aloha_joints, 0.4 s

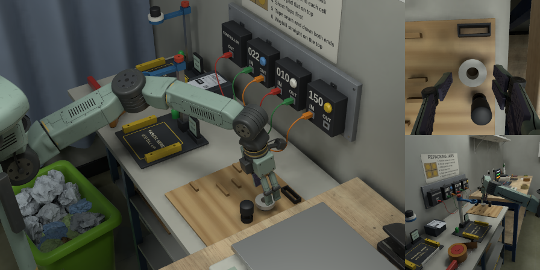R joints 19 107 97 68 81 86 -65, 636 -520 77, 16 -6 -98, -38 -93 0, 66. Torso joints 609. Camera -363 -1208 1165, 60 54 -60, 64 -77 -6
[0.338, 1.870, 1.700, 1.190, 1.407, 1.493, -1.126, 0.55, 0.609]

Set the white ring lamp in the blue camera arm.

[0.326, 1.835, 1.721, 1.220, 1.430, 1.449, -1.154, 0.55, 0.609]
